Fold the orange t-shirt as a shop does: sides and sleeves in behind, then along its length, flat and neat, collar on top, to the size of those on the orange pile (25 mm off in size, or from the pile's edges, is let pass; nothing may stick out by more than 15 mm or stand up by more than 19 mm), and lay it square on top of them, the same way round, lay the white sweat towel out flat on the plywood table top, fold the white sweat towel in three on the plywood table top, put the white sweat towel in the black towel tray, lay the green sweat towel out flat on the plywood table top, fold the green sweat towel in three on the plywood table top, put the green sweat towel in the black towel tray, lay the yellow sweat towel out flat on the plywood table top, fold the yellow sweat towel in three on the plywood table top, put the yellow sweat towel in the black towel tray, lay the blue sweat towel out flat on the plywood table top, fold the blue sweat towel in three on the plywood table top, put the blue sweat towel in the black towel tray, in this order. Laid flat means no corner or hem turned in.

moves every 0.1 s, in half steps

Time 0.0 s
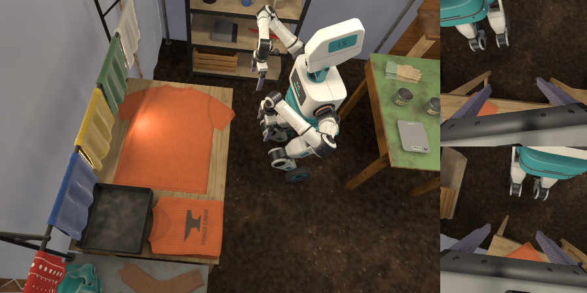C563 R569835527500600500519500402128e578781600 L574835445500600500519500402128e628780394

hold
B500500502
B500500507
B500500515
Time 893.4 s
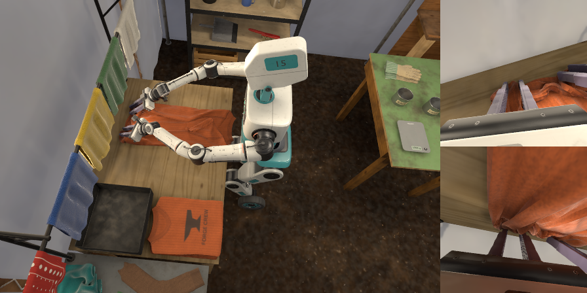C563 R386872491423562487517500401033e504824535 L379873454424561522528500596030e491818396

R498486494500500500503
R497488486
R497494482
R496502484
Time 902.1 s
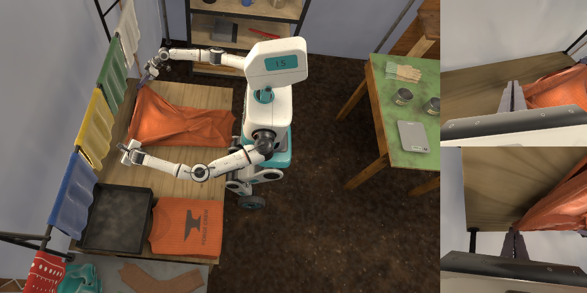C563 R394862525437566458527468409003e511821555 L386862425446565554540463584004e495817372

R507518519493498499500 L503516486507502497500
R507520517495498498500 L503518486507502495500
R507516512495498498500 L504518488507502495500
R506514510495498498500 L504514490506502498500
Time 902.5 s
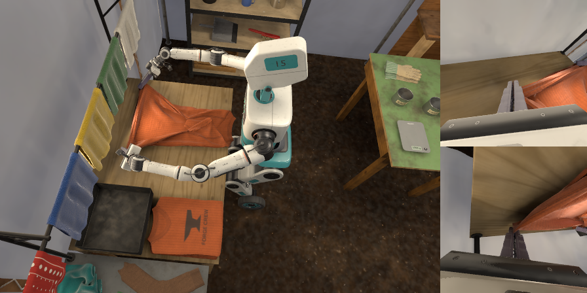C563 R395866529439565455528464411003e512823556 L386866422449563558540457581004e495819373

R503508507 L503508492
hold
hold
L499500498
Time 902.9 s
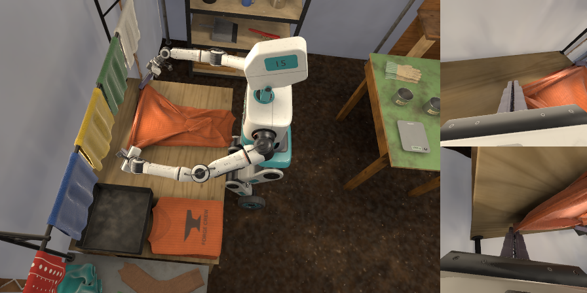C563 R396867529439564453528462412003e512823555 L387867422449562559540456580004e496819373

hold
hold
R501500502
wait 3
R503492501503500501500 L502492499
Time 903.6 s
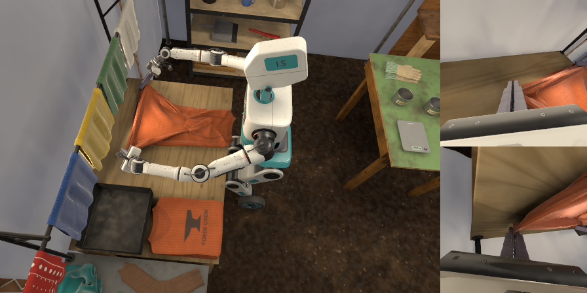C563 R396867529439564453528463412003e512823555 L387867422449563559540456581004e495819373

R503484501 L502484499496500501500
R504480500503502501500e506488519 L502480499494498502500
R504478499503502501500e507488519 L503480501496498501500
R504478499504500500500 L504478500496498501500
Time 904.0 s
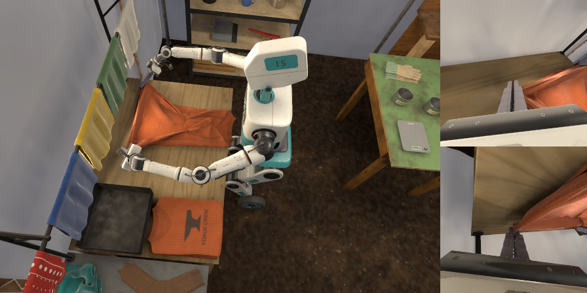C563 R396863529438565456528465410003e513821559 L387863422448564557539459582004e496818370

R501476497504500500500 L502476499494500502500
R500476496504502500500 L501478502494500502500
R500478494505502502500 L501478504494498502500
R499476492505502502500 L501476508493498505500
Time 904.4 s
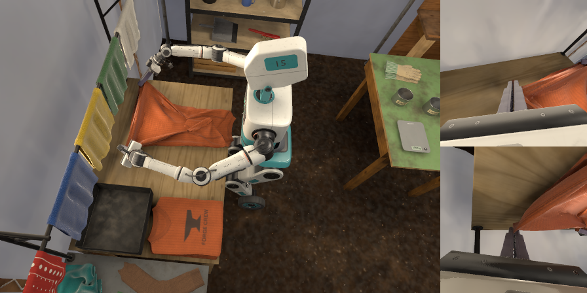C563 R396858528437566459527469409003e514819560 L387858422446565553539463584004e497815367

R497474486505502502500 L499474513493498505500
R494474481505502502500 L497476519493498505500
R491476478506502504500 L496476521493496505500
R490480476506504504500 L495480526493496505500
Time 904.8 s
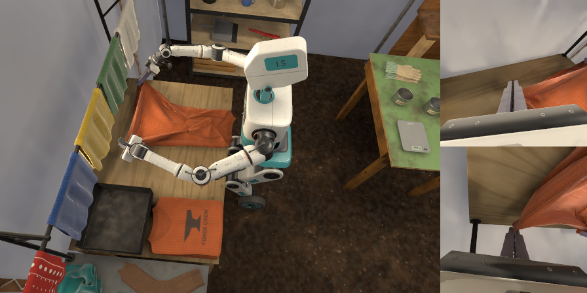C563 R395852524435566463526474407003e513817560 L387853426442565549538469587004e496812367

R490482474506504504500 L494482528493498505500
R489488472506502504500 L495488530491498506500
R488494470506502504500 L494494528491496506500
R489496468508504503500 L493494531491496506500
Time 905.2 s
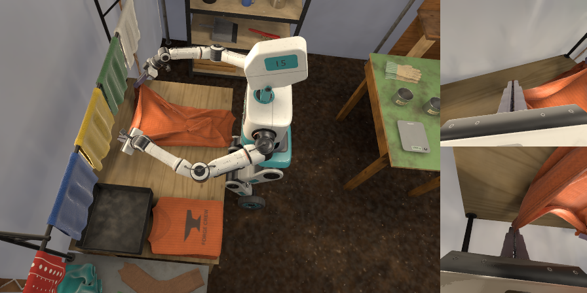C563 R392850518432566468524479405003e511816558 L385850433438566543537476590004e495809370

R488496466509504505500 L492496533490496506500
R487496467509504505500 L492498533490496508500
R485500469509504505500 L492498533490496508500
R486502471507504506500 L490502530490496506500
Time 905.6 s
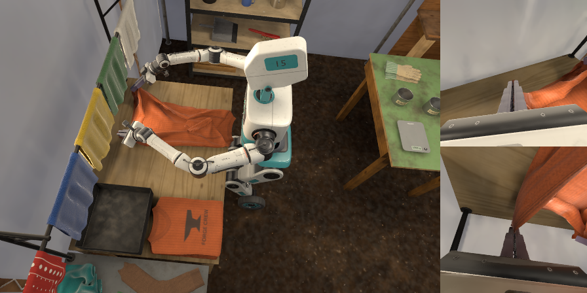C563 R390850511429565474522486403003e508815553 L384850440434565537536485592004e493807375

R487506473506504504500 L492504529491498506500
R487512473506502504500 L491512525494498507500
R487518473508502503500 L490518523496496506500
R488524477508502503500 L493524525496496506500
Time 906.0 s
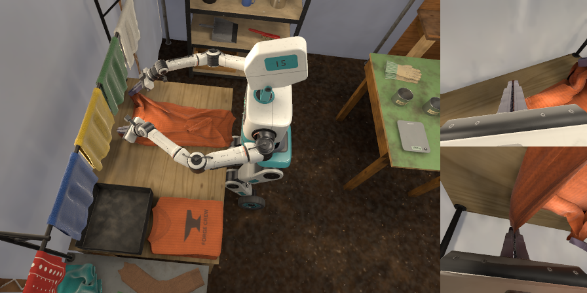C563 R387853505426564479521491403003e506816548 L382853446430564532534491594004e491808381

R489526478506504504500 L493526525496496506500
R489528478506504504500 L492528523495496504500
R490528480506502504500e492502480 L493528520493496505500
R490526480506502504500e494502479 L493524520496496506500
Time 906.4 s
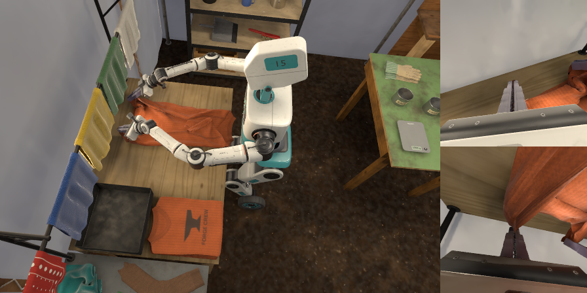C563 R384859501424563483519496402003e504817543 L380859450427562527532496595004e490810387

R491522482 L495524519498498505500
R493522481503502501500 L494522517497498503500
R493520483503502503500 L494522517
R494520485 L496520517499498503500
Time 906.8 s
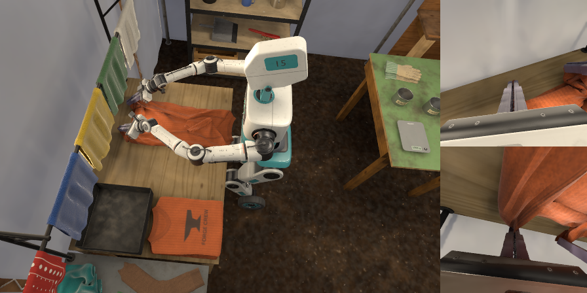C563 R383863496423562485518498402003e503819538 L379863454425561526531498595004e490813393

R494520485501500502500 L497522514499498503500
R495520487501500502500 L497520514499498503500
R495520487 L496520512499498503500
R495518487503502503500 L497518514499498503500
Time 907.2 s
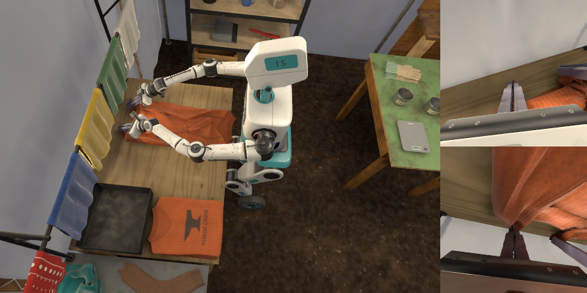C563 R382868493422561486518499402003e503821534 L378868457424560524529499596004e490815398

R496516489 L496516510
R496514491 L496516510499498503500
R498514494 L497516508
L500510506
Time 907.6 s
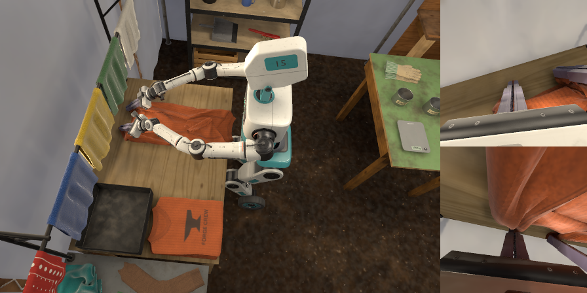C563 R381871492422561487517500401003e503822531 L377871459423559523528500596004e491817403

R499502498501500502500
R499500498
hold
hold
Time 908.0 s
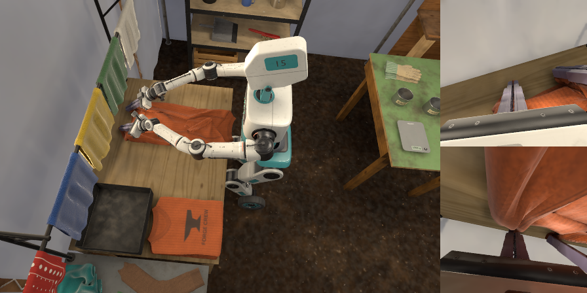C563 R381871491421560487517501401003e503822531 L378871459423559523528500596004e491817403

R499502498 L498502501
R499504496 L499504503
R499506496499502498500 L500506504
R499506496 L498506505
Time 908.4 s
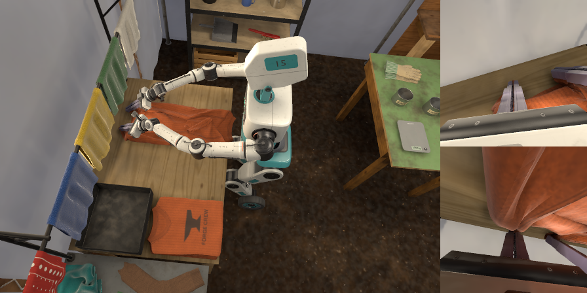C563 R381872491421560487516500401003e502823529 L377872460423559523528500596004e491818404

R497504499500500500500
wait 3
R500500500500500500517 L500500500500500500516
hold
hold
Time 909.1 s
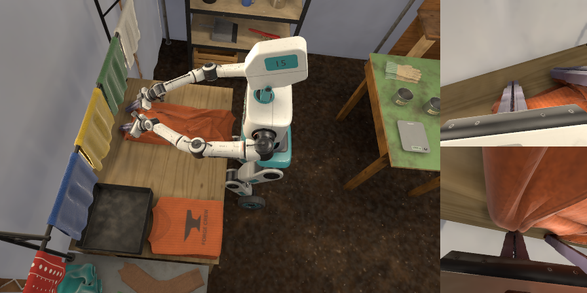C563 R381872491421560487517500401003e502823529 L377872460423559523528500596004e491818405

hold
hold
hold
hold
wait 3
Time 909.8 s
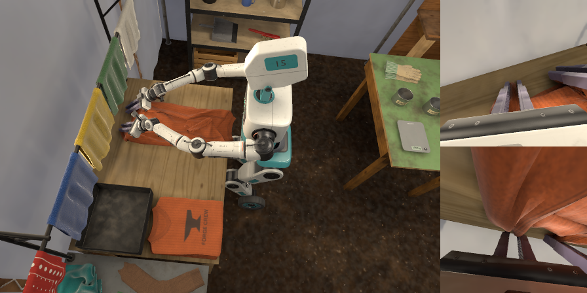C563 R380872491421560487517500401020e502823529 L377872460423559523528500596020e491818405

hold
hold
R503490501 L504492499
R506480500499500498500 L506482498
R509472501 L507474497499500498500
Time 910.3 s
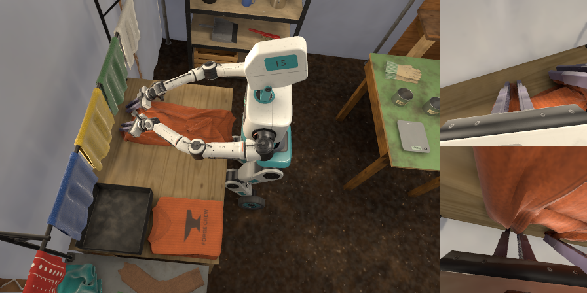C563 R381869490422561486517500401020e502822530 L378870460423559523528500596020e491817403

R510472503499500498506 L510474498499500496506
R513470506501500497500 L513474495
R514470507501500497512 L515474494499502496512
R517472510500498496500 L514474488499504496500
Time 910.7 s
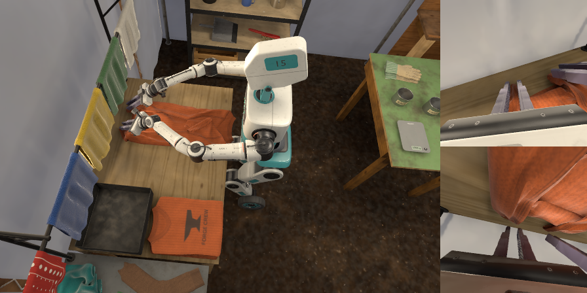C563 R384863492423562487517500401020e503820535 L381864459424561523529500596028e490814398

R520476518500498496517 L517476484499504496517
R519480520500498496500 L517478478499504496500
R518484523500498496516 L515482479500504496503
R518486523 L513488480500504496500
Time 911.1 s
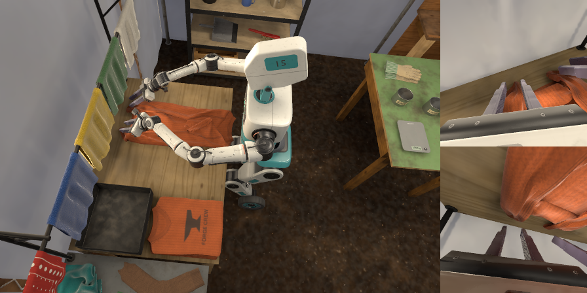C563 R389859496425565486518500402040e504818542 L384860454427563525532500595040e490811389

R516490519501500497500e507488527 L512490482499504496500
R509494511 L508492488
hold
hold
hold
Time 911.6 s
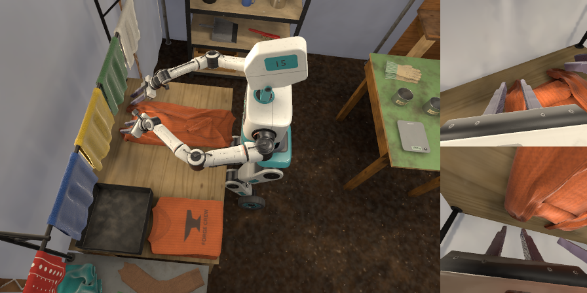C563 R390857499426565486518500402040e505817546 L386858452428564525533500594040e490810385

R501500504499500498500 L504500509500498500503
R504500509 L507502517500496500508e495494515
R506500515 L509502522500494500500
R506500515501498497500 L510502524501492502513
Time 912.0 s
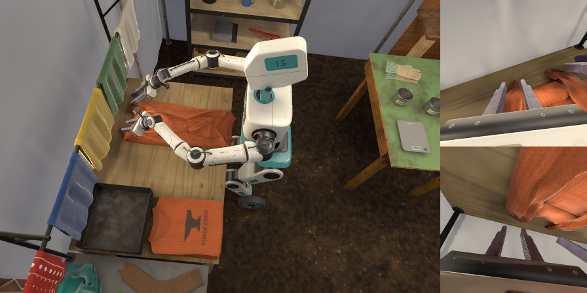C563 R391857500426566486518500402040e506817547 L387859455427564524531500595040e490809388

R509500516 L513504527501492502500
R509498518 L513508527500492500505
R511500522499500498500 L512508530500492500500
R511498522 L512510530501490502506
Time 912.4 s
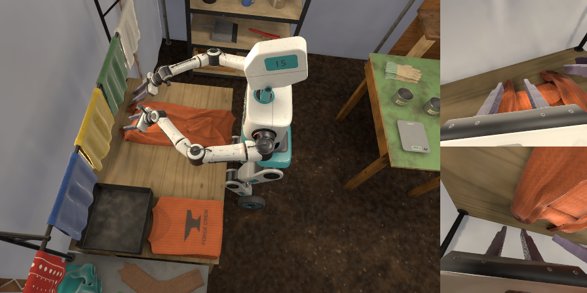C563 R393857504427567486519500402040e507817551 L389860461425564519525500597058e490810393

R512498523501500497500 L512510530501490502500
R512498525501500497500 L513510532501490502504
R512496525501500497500 L511512532500490500500
R513496527500500496500 L512514534500490500500
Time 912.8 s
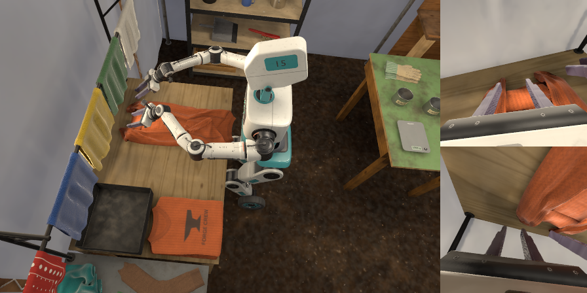C563 R395857510428568486519500402040e510816555 L392862468423563513517500599068e490811400

R515496526 L511518532501490502500
R515496526501500497500 L510522530499490503504
R514498524500500496500 L508522525499492503500
R512498523 L507522517501492502500
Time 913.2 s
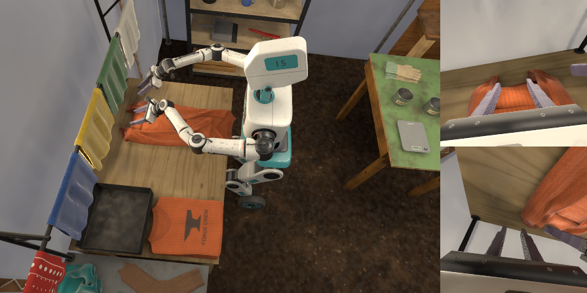C563 R399856515430570486519499402040e512816559 L394867475422562508510500599072e491814410

R510498520501500497500 L502524506
R509500518501500497500 L499524503500498500500
R508500514501500497500 L494522500
R507502512 L494520502
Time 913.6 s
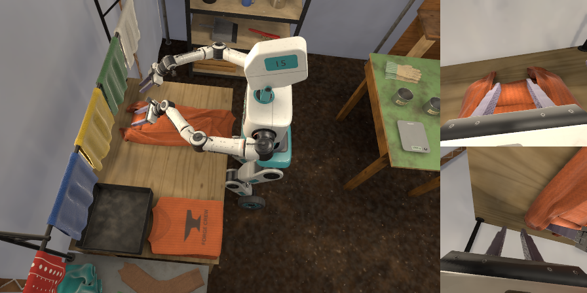C563 R401856519431572487519500402040e514815562 L394872476421562506507500600072e492817413

R503500507 L498514501
R501500502499500498500
hold
R497500499500500500500
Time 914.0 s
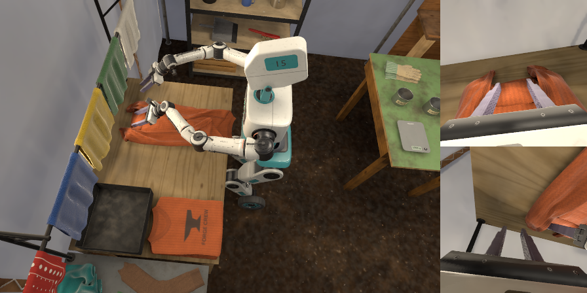C563 R401856520432572487519499402040e514815562 L394873476421561506508500600072e493817414

hold
R500500500
L497504499
hold
L500502500
hold
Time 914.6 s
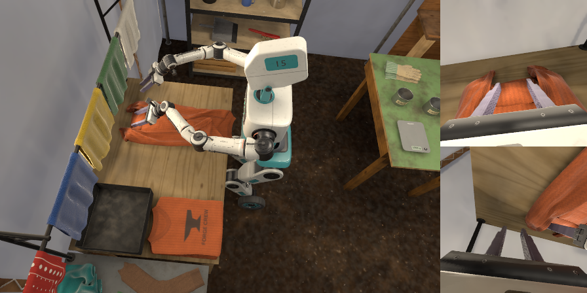C563 R401856520432572487519500402040e514815562 L394873476421561506508500600072e493817414

L497504499
hold
hold
L496504500500500500500
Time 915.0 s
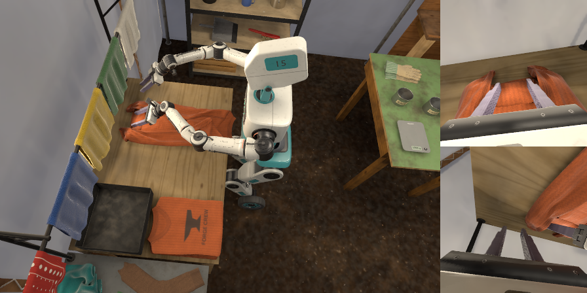C563 R401856520432572487519500402040e514815562 L393873476421561506508500600072e493817414

L491502499501502502500
L488502498499504503500
L488500498
L490500497499502503500
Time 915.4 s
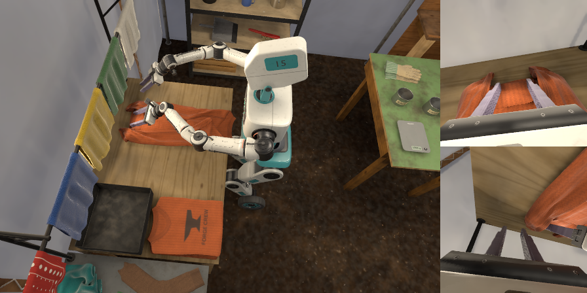C563 R401856520432572487519500402040e514815562 L391873476421560508510500600072e493818415

L490498497501502504500
L490498497501502504500
L489498500501504502500
L490498502499504503500
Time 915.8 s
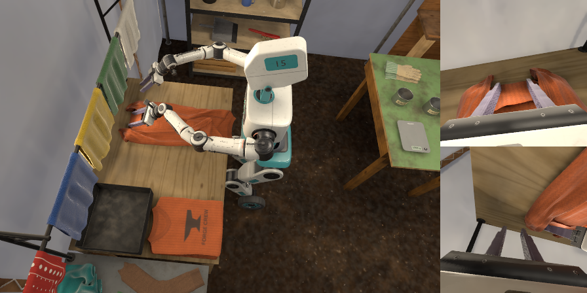C563 R401856520432572487519500402040e514815562 L389873475420558510512500599072e493818414

L491498499
L491498499499502503500
L491498499501504504500
L491498499
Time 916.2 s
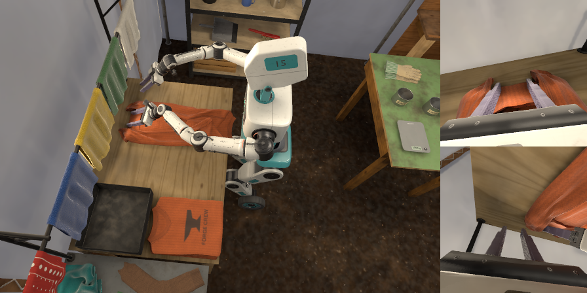C563 R401856520432572487519500402040e514815562 L387872475418557512514500599072e493818414

L490498497501502502500
L490498502499502503500
L490498502500504504500
L491498499
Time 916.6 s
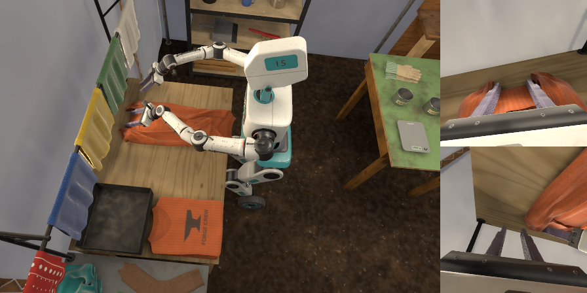C563 R401856520432572487519500402040e514815562 L385872475418555513516500599072e493818415

L491498499501502502500
L492498501501504502500
L491498499501504504500
hold
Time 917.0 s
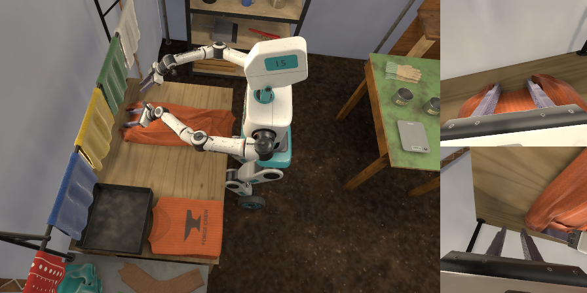C563 R401856520432572487519500402040e514815562 L383871475417553515518500598072e493819415

hold
hold
hold
L504496500500498500500
L509490501500496500497
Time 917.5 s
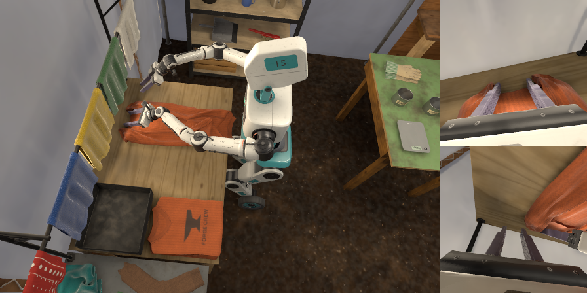C563 R401856520432572487519500402040e514815562 L384871475417553515517500598072e493819414

L513488501500496500500
L516490502500496500500
L520494503e493488488
L522500502500498500500e494486485
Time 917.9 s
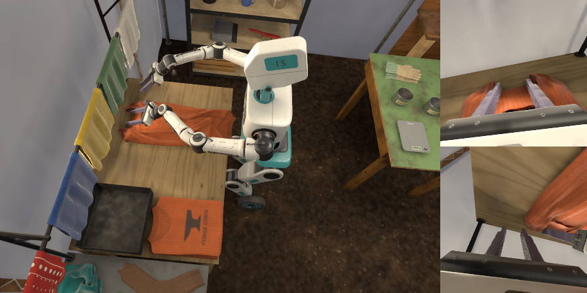C563 R401856520432572487519500402040e514815562 L388869476416553513515500599069e492817412

L522504500e493486488
L522508500e495490487
L516510498
L510514498
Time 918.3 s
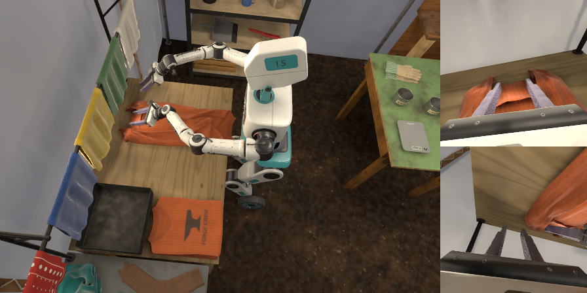C563 R401856520432572487519500402040e514815562 L392871475416553512514500599069e491815409

L504518500
L503518501
L503510501500500500497
hold
